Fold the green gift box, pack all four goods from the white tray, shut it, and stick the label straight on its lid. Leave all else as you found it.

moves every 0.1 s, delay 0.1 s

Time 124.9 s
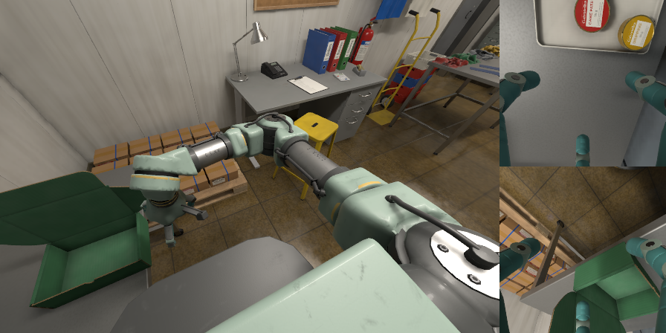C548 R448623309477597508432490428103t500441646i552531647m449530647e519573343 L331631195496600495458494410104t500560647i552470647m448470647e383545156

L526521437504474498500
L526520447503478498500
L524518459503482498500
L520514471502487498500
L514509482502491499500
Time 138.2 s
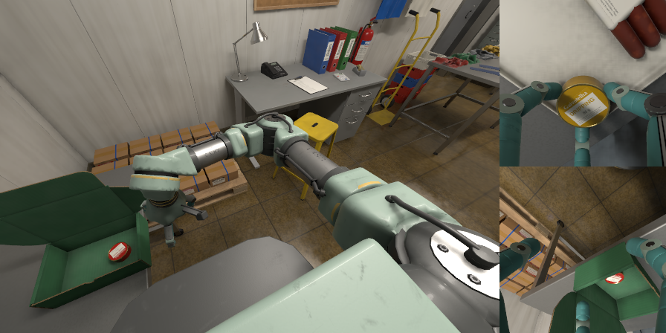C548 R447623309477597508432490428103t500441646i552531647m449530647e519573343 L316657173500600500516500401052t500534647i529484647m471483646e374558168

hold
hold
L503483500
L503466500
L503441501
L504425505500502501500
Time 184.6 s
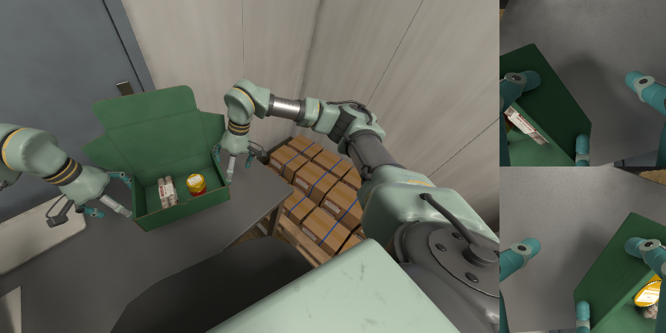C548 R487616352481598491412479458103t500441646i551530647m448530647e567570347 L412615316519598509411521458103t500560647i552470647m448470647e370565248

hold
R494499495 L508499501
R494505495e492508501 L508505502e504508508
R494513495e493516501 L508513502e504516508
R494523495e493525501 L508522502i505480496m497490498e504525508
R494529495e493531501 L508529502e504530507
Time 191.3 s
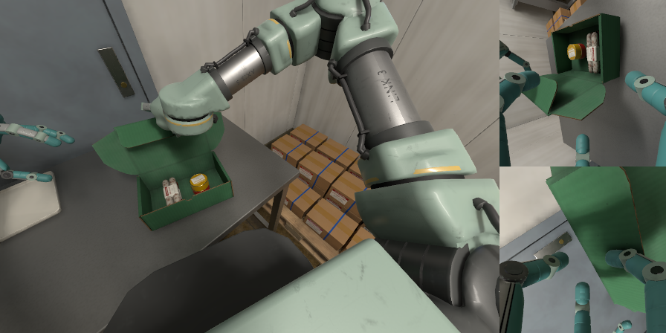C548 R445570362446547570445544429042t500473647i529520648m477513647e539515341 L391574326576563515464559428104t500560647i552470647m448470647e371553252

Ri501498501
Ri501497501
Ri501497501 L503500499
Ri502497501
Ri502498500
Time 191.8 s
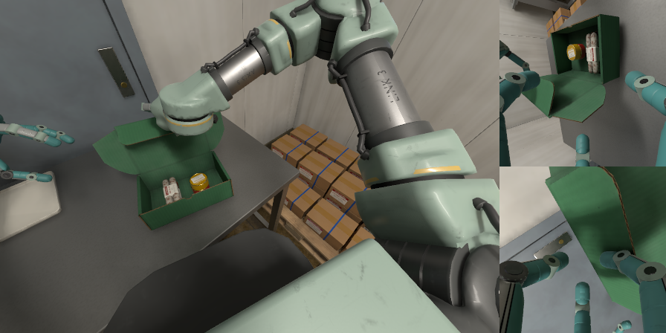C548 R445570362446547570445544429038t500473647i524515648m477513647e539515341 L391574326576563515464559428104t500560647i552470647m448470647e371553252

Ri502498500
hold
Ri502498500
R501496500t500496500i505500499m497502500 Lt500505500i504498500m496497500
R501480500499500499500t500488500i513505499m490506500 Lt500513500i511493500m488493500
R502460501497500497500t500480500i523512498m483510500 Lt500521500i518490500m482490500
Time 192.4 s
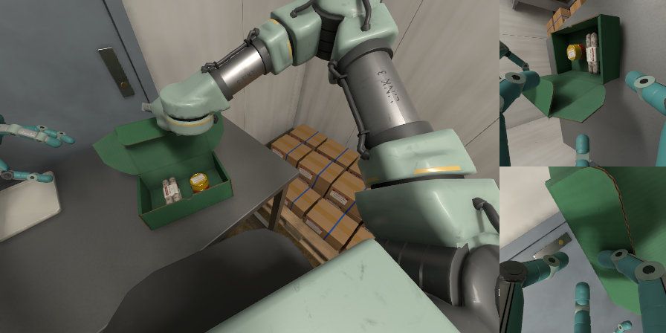C548 R445570362446547570445544429041t500471647i525514647m475514647e539515341 L391574325576563515464559428109t500563647i554469647m446469647e371553252

R507443504494500495500t500476500i531517497m478513500e518469486 Lt500515500i515492500
R515438507489500493500t500475500i535520495m477514500e525469485 L503497500501502501500m492496499
R527447511479501488500t500475500i537522492m476514500e529481491 L509489502505513508500t500503500i502499500
R537462511468502484500t500474499i520513498m476514499e526491496 L517481506509526516500t500501500
R538485507457502481500t500481500i505505503m483510499 L525473509512537523500
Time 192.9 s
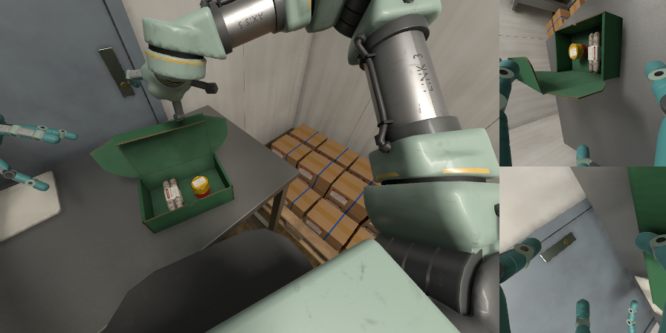C548 R450551365453562563449539424128t500433647i572540642m442533648e549505337 L392574326575566512458560431142t500582647i571459647m429460647e373549256

R533504500450502481500t500492500i496499505 L528470510513542526500
R526516494447503481500t500496499 L528469509514544527500
R522521491446503481500t500498499i497498502 L527470508514544527500
R521521491447503481500t500499499 L532473510513540525500
R520521492449503482500 L540477514511535521500
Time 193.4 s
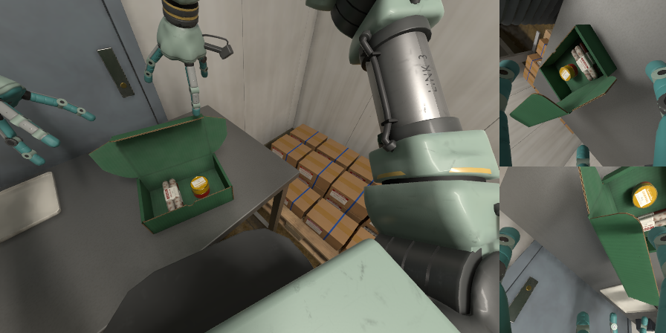C548 R463555364478597510450497414142t500417646i572541646m429541647e541508337 L401563329547588490413544479142t500582647i571459647m429459646e385528268

R515515493462502487500 L550486521508524515500
R508508495477502493500 L557494527
R504501497491501497500 L547499523
L531500514
R502499498 L513499504500500500500
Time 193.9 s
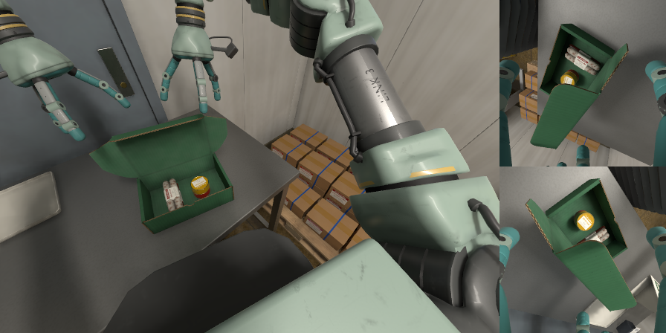C548 R467560361491595469445470422142t500418646i571541646m429541647e530513338 L418560338529595487405530507142t500582647i571459647m429459646e397522277

hold
hold
hold
hold
hold
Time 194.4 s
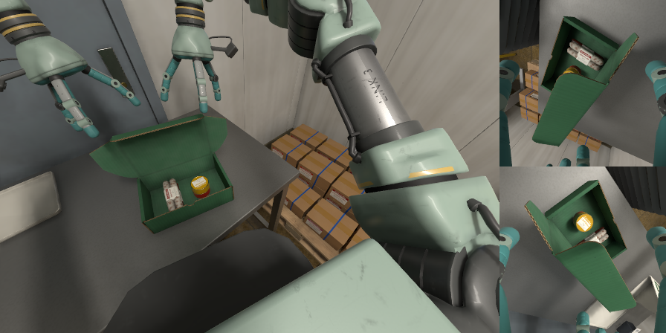C548 R468560361492595470445470422142t500418646i571541646m429541647e530513338 L420560339529595487405530507142t500582647i571459647m429459646e398522278

R501500498 L501500498
R501500498
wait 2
R500512505498497494500 L504512502495498502500
R499524510497495489500 L507524506489497505500
R498534509497494485500 L508535506486498507500
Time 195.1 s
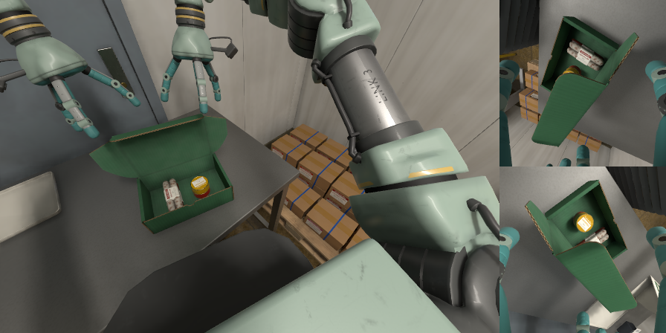C548 R468562362494595469445471422142t500418646i571541646m429541647e524515337 L420561339528595485404529505142t500582647i571459647m429459646e400523280

R498537504498494484500 L506538504486500508500
R500537497499495485500 L505537500487503508500
R502535492499495486500 L505533497488504508500
R503525491500496490500 L504524497491504506500
R503514493500498494500 L503513497
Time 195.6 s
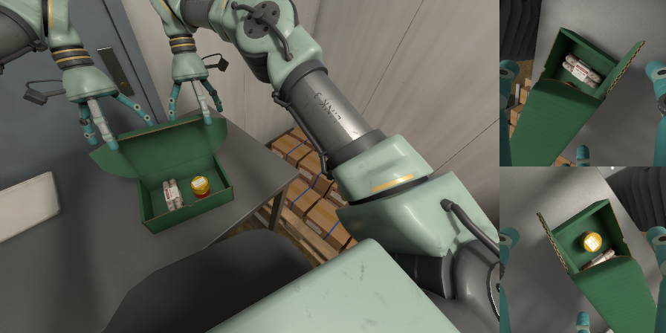C548 R467576364516593466446480418142t500418646i571541646m429541647e509525334 L422576340518593467402520502142t500582647i571459647m429459646e411528289

R503505496
hold
hold
hold
hold
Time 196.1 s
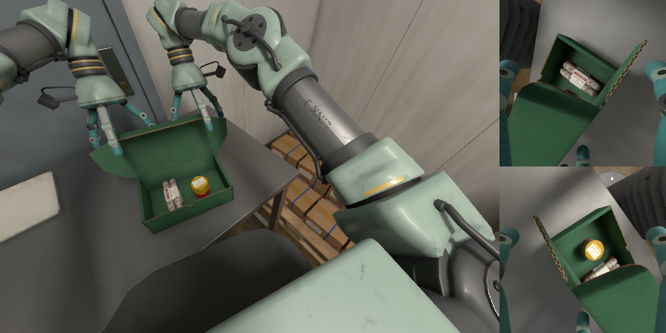C548 R468578363520592467446482418142t500418646i571541646m429541647e508526334 L422578340516592464402518503142t500582647i571459647m429459646e413529290

hold
R503500495 L502500496
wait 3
L501499497
hold
hold
R502499499500510500500t500509500i492496500m507496500 L499499498500490500500t500492500i492504500m508504500
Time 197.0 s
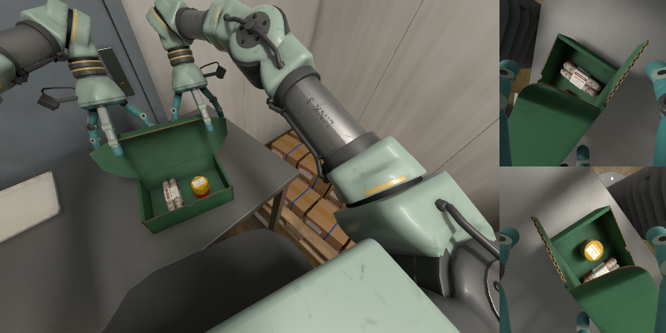C548 R468578363520592467446482418142t500418646i571541646m429541647e509525335 L422578340516592464402518503142t500582647i571459647m429459646e412529290

R503499500499519500500t500513500i489494500m510494500 L497499499499480499500t500488500i489506500m511506500
R504499501499525500500t500512500i490494500m510494500 L496499498499475498500t500489499i491505499m510505499
R505499500498524500500t500508500i490494500m509494500 L497499496498476498500t500492499i491505499m510505499
R505499497498522501500t500505500i491495500m509495500 L498499495496478497500t500494500i491505500m509505500
R505499494498520501500t500505500i496498500m503498500 L500499496495479496500t500495500i501499500m505503500
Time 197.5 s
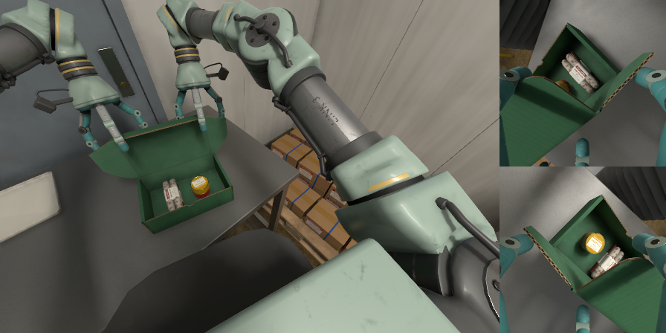C548 R468578363509591461424480438111t500435647i554531647m445531647e514526337 L421578340528591469406520473113t500566647i558468646m446469646e407531288

R504499494496520500500t500506500i500501500m503498500 L502499496494479496500t500494500m503502500
R502498495494520499500t500499501i493496500m506497500 L504499497494479496500t500501501i490503501m507504501
R500499494493520499500t500509502i479488500m520489500 L506499497494480496500t500491502i471513501m520512500
R497499493493519500500t500520501i467481496m531482496 L507499498494481496500t500480501i458520497m532518495
R496499492494518501500i477488497m523486497 L510500497497482497500t500479500i463516496m527516494
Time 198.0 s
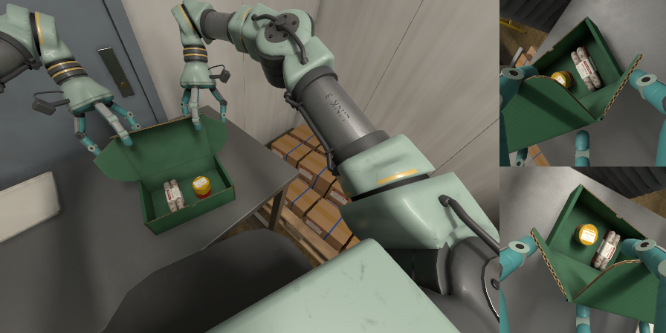C548 R468578362498588453411477461077t500447648i535517646m458522647e520527341 L422577340542586472417523449078t500553648i544481646m465481646e404534287

R494498492495516502500t500512499i489495498m519490496 L513500496502483498500t500488499i475509496e474522486
R496499488499513505500t500506498i499505500m514495497 L516500492507486499500t500494498i488497500m512503498e465528479
R496499482503511508500t500501498i502510501m509497498 L519500488511489500500t500500498i495490501m508499499
R498499477507507511500t500497499i503511501m505501499 L520500486513492500500t500504499i500489501m505495500
R499498475509504512500t500496500i502507501m502504500 L521500486514495500500t500506500i502492501m502493501
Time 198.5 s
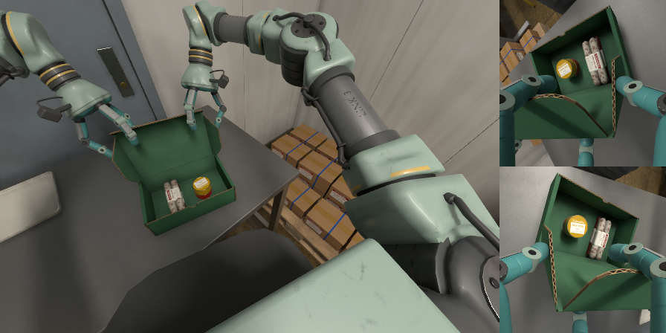C548 R466578358485588455408471474075t500449646i538522646m461518646e534527344 L427577338546588487426529439074t500551646i539479646m464483645e391544278

R500498481507502510500t500497501i503503501m499504501 L517500489511498500500t500505501i505496501m499493501
Ri504500501m496503501 L510500494t500503500i505499500m497496500
Rt500499500i501499500m497503500 L505500497503500500500t500502500i503500500m496498500
Ri500499500m497503500 Li500499500m496499500
Ri500500499 L501500499t500496500i503497500m490496500
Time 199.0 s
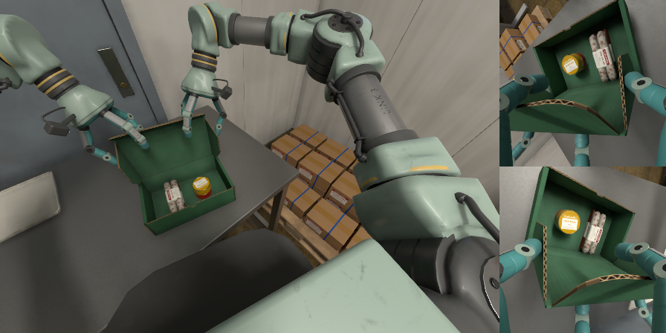C548 R465578354477589461410465474086t500442647i541524647m459523646e543527346 L430577336545589497427535441087t500559647i544476646m461477646e386549274

Ri501501500 Lt500501500i508495500m487493500
Rm499501500 Lt500501500
Rt500501500m499501500 Li505497500
Lm498499500
Ri501500500
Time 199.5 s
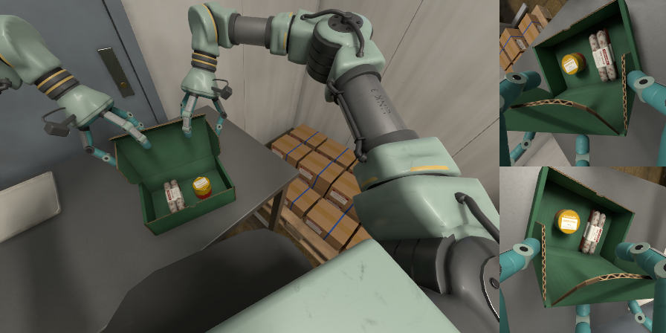C548 R465578354477589461410465474088t500441646i542524647m457525646e543527346 L430577336545589497427535441104t500561646i552471647m448470646e386549274

hold
Rm499500500 Li501499500
R501498498497498504500i502501500m498501500 L500497498502502495500t500499500m499499500
R502495498492496510500t500500501i506504500m494503500 L500495497503505488500i501499500
R503493498488493515500t500499500i509506500m491505500 L499493496505508481500
R503493498486492517500t500499500i508505500m492505500 L499492495506510477500t500499501
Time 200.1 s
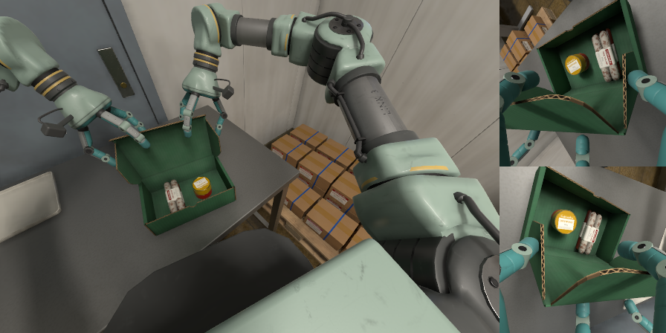C548 R466577354472585455414457473098t500439647i548527647m452528647e545530347 L430576336553585497429543445107t500562646i553470647m448469646e385551273

R502493498485492518500 L499492495506511476500t500498501
R502493497485492518500 L499492495506511476500
R503493498484490517500t500502500 L498493496504513477500t500496500
R504495499484488515500t500503500 L498494496501514478500
R504496500483486512500 L497495497499516479500
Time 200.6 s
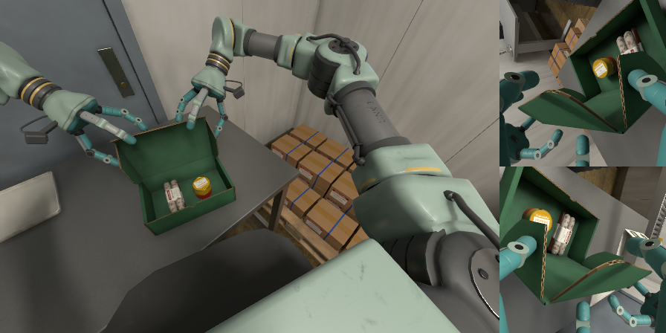C548 R466574353462566435429434475107t500437646i552530647m447531647e545539349 L430573334576565491438567459107t500563646i553470647m447469646e384557272

R504497500483485511500t500504501 L497496497498517479500
R504496501483487510500 L496496498498511480500t500496501
R504496501484491510500t500504501 L495496498498502482500
R504497502486499509500 L494497499498492484500
R504498503488509507500 L492499499498484486500
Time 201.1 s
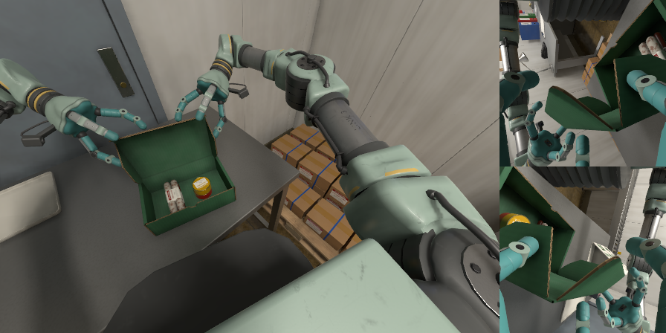C548 R468572355466544417443420481106t500438647i552530647m447531647e533545348 L428572334588543480452580463106t500562647i553470647m447469646e388557276

R505499503490517506500 L492500499498479489500
R506499504491522505500 L493500499498476491500t500497500
R506499504492524504500 L493499499498474493500
R505499505494525503500 L493499499499474494500
R505498504495525502500t500502500 L494499498499474497500
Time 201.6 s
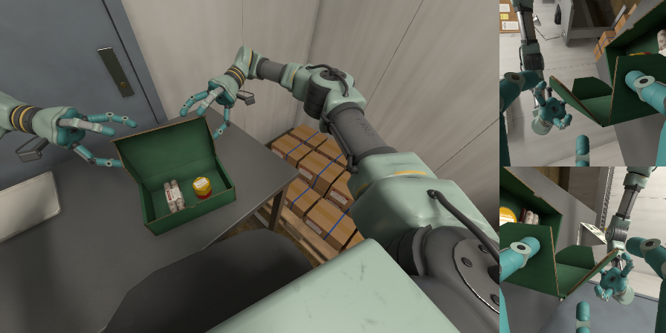C548 R469572357443532425446416505105t500440647i552530647m447531647e552552350 L425572335594532508476584451105t500560647i553470647m447469646e379573263

R505498504496525502500 L496500496499474500500t500499500e487532464
R505499502497525501500t500501500 L499501494498474503500
R506500500499525500500 L500502493498474505500
R506501498501525499500 L501501494498479504500t500500499
R506501497502525498500t500501500 Lt500501499
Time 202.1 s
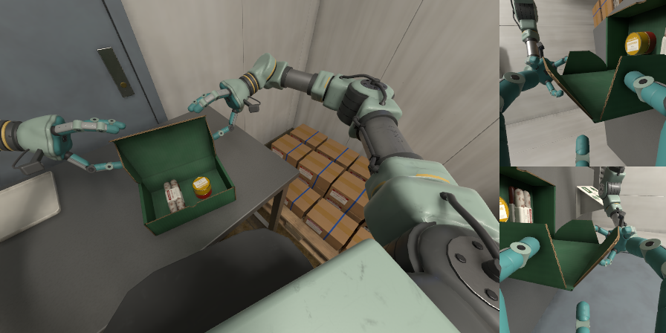C548 R470572359421530447452416525105t500439647i552530647m447531647e574556347 L423572334585536538491582443104t500559647i553470647m447469646e374582248

R505501497502520499500 Lt500502500
hold
R501500499500506500500
Lt500501500
Rt500499500
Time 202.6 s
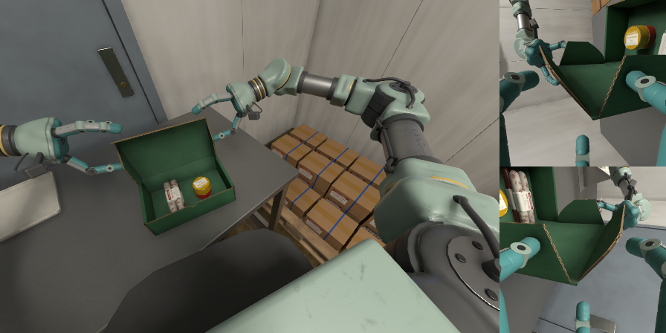C548 R471573360413532462455416532104t500440647i552530647m447531647e583555345 L423573334583536542494582442106t500561646i553470647m447469646e373583246

hold
R499499497501499499500 L503500499500500502500
R497502494503496492500 L507503499496502508500
R494505491506494485500t500499500 L511506498492503514500
R492507488508492480500 L514508498489504518500t500501501
R491508487509491478500 L515510497488505520500
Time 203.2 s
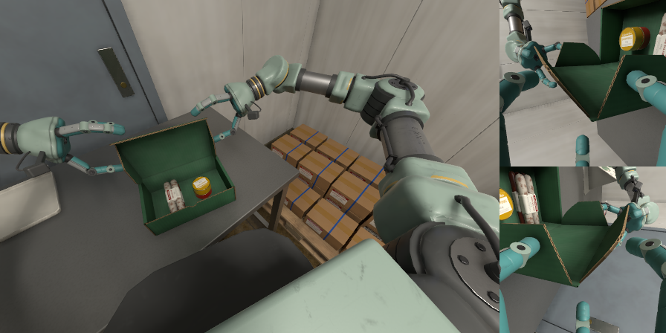C548 R470574358418541460447420527105t500439647i552530647m447531647e579550346 L425574334580546539485578439106t500561646i553470647m447469646e373578249

R491508486509490478500t500499500 L515511494490507519500
R493509485509489481500 L516513491494509517500
R497513481510485488500 L516517485501513513500t500499500
R502517477511482495500 L517521481507517509500
R507522474512479502500 L517524477511520506500
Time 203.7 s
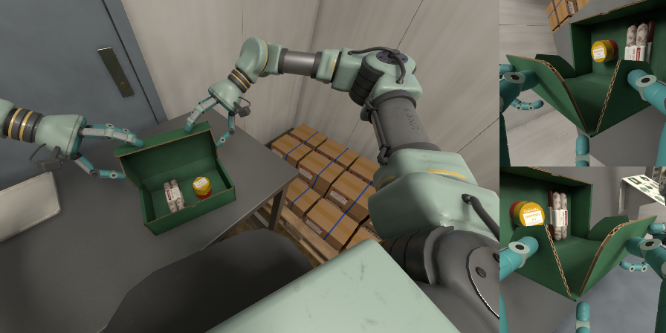C548 R469579353438565456426434508106t500438646i552530647m447531647e569541348 L430580331571566525461566435107t500562647i553469647m447469646e373571254

R510525474512479507500 L515527476514520504500t500499500
R513529475512481510500 L512530475516516503500
R515532477511485512500e518521498 L508532476516512502500i501502500
R515533480510489512500t500501500 L506532479515509502500t500499500
R514532483510492511500i501500500 L504530483512506503500
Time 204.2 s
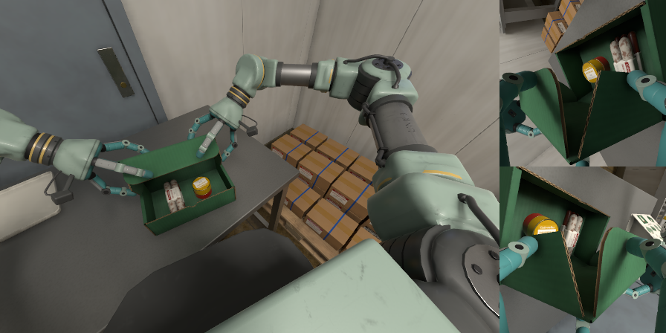C548 R474592342443566451436427476106t500438646i552530647m447531647e574547347 L435593321572566522444574461107t500562647i554468646m447469646e372579246

R510530488510494507500 L504527489508504506500i499502500
R506527491510497501500t500501501 L505523493504502509500
R499521494511500493500i499499500 L507518498498499514500i498500500m502503501
R495515493512503485500m502497501 L508513501494497518500
R491513493514505481500t500496500 L510512504492495521500t500503500m504505501
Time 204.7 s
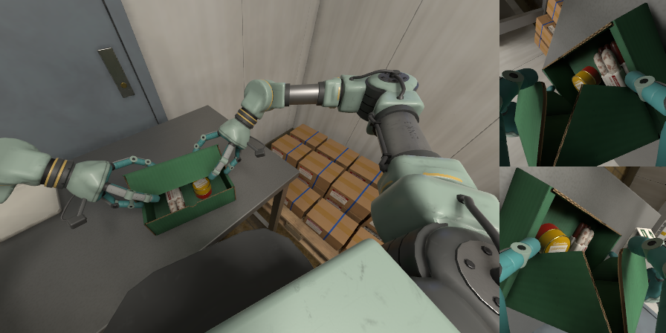C548 R476601340443571458439429464107t500443647i554531647m445534646e576548347 L436601319565572524435569468108t500557647i555470646m444466646e371580245

R490513493515507480500t500493499m502496501 L511512505492494523500t500506500m503504502
R490513493516507481500t500497500i495498501m507495502 L510512504494493523500t500502500i493502501m507505502
R490513494517508482500t500499500i491495501m510494501 L510512505495492523500t500501500i491504501m509505501
R491513495516510483500i492496501m509496501 L509513505495490523500
R491513497515510485500t500497500i497499500m504498500 L507512505496490520500i496502500m503502500
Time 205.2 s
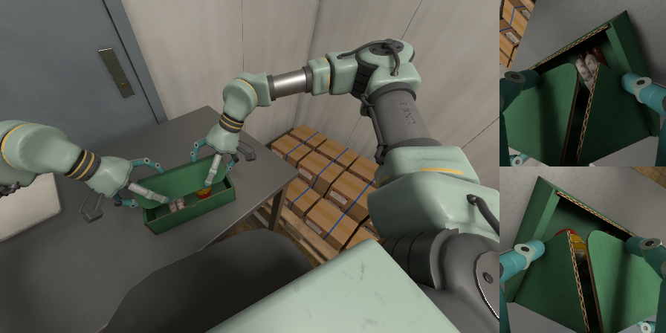C548 R473604339461590481421456457098t500446646i550528647m449531647e562533348 L439605321538590522421544457099t500555646i551472647m449469647e374571257

R494510498510508490500t500496501i501502500m499499501 L505509504497492514500t500504501i501499500m498501501
R496508499t500495500i503503499m497499500 Li502498500m497500501
Rm497500500 Lt500505500i502497500m497500500
Rt500495500i501501500m498500500
hold
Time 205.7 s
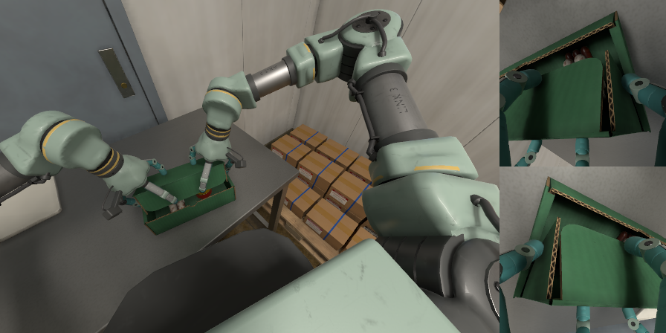C548 R471606339470595495413471459102t500445646i553529647m447531646e555527347 L440607322521595522419529450102t500555647i553472647m446469647e377567263

Ri500501500 Lt500506500
R500506499501499499500t500494501 L501505499500500502500
R501508497505498496500 L502507498500501507500i499499500
R501509495508497494500 L504508497499503510500
R502510494508495493500m501500500 L504508496498505511500m501500500
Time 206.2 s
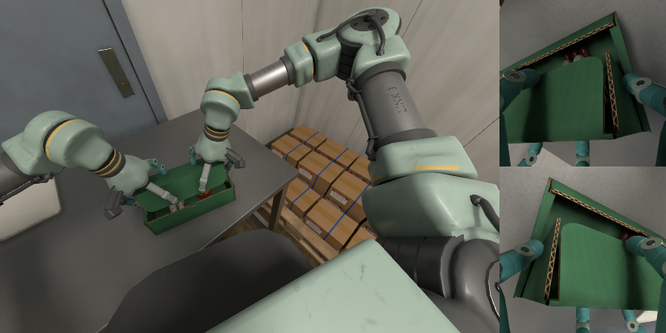C548 R471607338473596498413474458103t500445647i554530647m445531646e551525346 L440607322517596522417526450104t500555646i554470647m445469646e378565265

R502509494506493492500 L504507495496507510500
R503507495503490491500 L503506494494509508500
R505506495500489489500m503502501 L502504494491510506500i498500500m503499501
R507505497498489489500 L501502493489511505500
R508503497497489489500i499500500m504501501 L500500493488511505500
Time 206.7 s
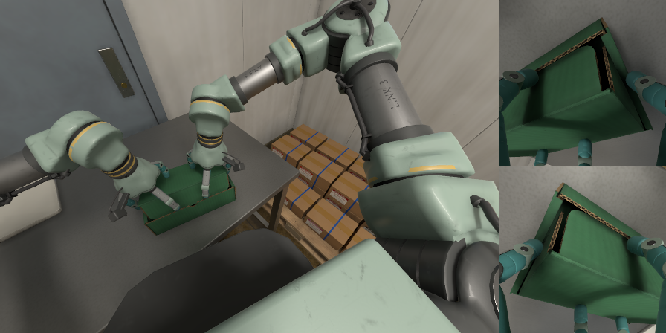C548 R473609337484599503416488447109t500440647i554530646m442530646e545521344 L441609319507599515410513458110t500561646i554470647m441470646e382560270

R509501497497489488500t500501500i498499500m506500501 L498500492488511504500i499500500m506500501
R511501498496489488500t500500499i500501500 L495501491488511503500m507501501
R513502501494490488500i500501500m507498501 L491502490488510502500m507502501
R512503502494493491500t500499500m508498501 L491503491490508501500m507502501
R508502502496496494500 Lm506503501
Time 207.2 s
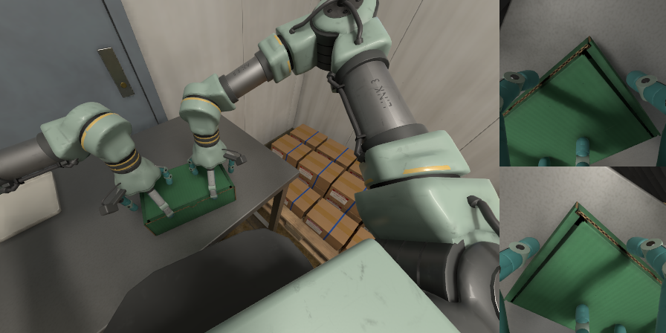C548 R477610336499600497424497435108t500439646i553531646m444532646e541521344 L439610316503600498404503471107t500561646i553470647m445468646e383556272

R505501500498498497500m507497500 Lm505502500
Rm506497501
Rm505496501 Lm504503500
Lm502502501
R501500499m505496501 L501499499
R501497499e495497500 L501496499m501502501e501499501
R501492499e495492500 L501491499e501493501
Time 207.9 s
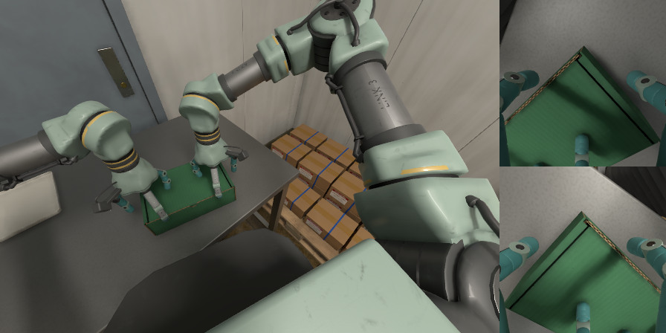C548 R478610337502600494426498433106t500439647i553531646m447531646e540521344 L438610315503600495404502473105t500561646i553470647m449469647e383555272

R501484499e495485500 L501484499e501486501
R500476500m500499500e497479500 L501476500m498500500e501478501
R500469499m497502500e498474500 L501470499m498499499e501473501
R500464499m496502500e499469499 L501464499m498499499e501468501
R501465499e499470500 L501465499e501468501
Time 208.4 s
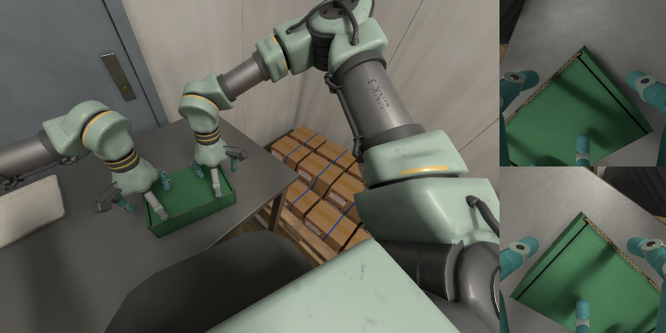C548 R478610336503600494425498433105t500439647i553531646m449529647e540519343 L438610314503600494404501473105t500561646i553470647m448470647e383554272

R501466499e499470500 L500466499m499499500e501468501
R501469499e499472501 L500469499e500470501
R501469499e498472501 L500469499e500471500
R501469499e498472501 L501469499e500471501
R501469499e498472501 L501469499e501471501
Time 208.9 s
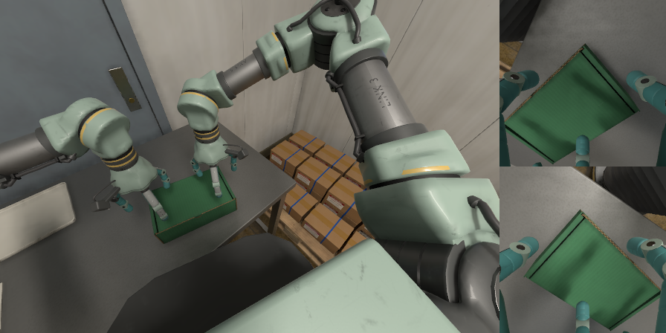C548 R478609336503600494425498433106t500439647i553531646m447530647e540518343 L438609314503600494404501473106t500561646i553470647m447469646e383554272

R501469499e498472501 L501469499e501470501
R500469499e498472501 L501469499e501470501
R500467499e498471500 L501467499e501469501
R500469499e498473500 L501469499e501471501
R501472499e498475501 L500472499e500474500
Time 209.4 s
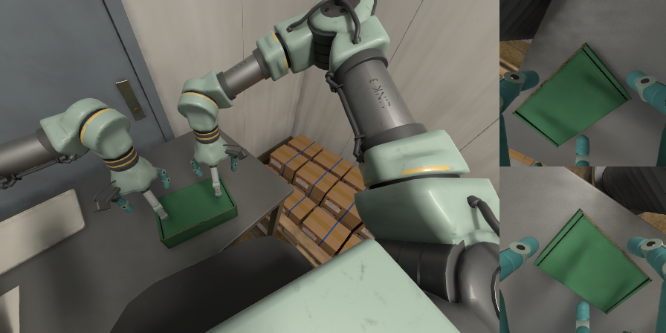C548 R478609336503600494425498434106t500439647i553531646m447530647e540518343 L438609314503600494404501473106t500561646i553470647m447469646e383553272

R501471499e498474501 L500471499e500473500
R501470499e498472501 L500470499e500471500
R501468499e498471501 L501468499e501469501
R501469499e498472501 L501469499e501470501
R501472499e497474501 L501472499e501473501
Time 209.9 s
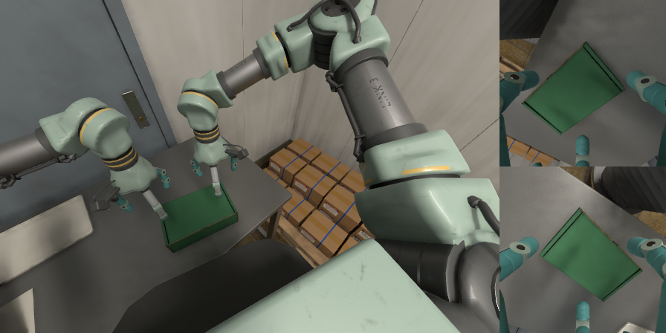C548 R478609336503600494425498434106t500439647i553531646m447530647e540518343 L438609314503600494404501473106t500561646i553470647m447469646e383554271

R501478499e497478502 L501478499e501477501
R501485499e497486502 L501485499
hold
hold
hold
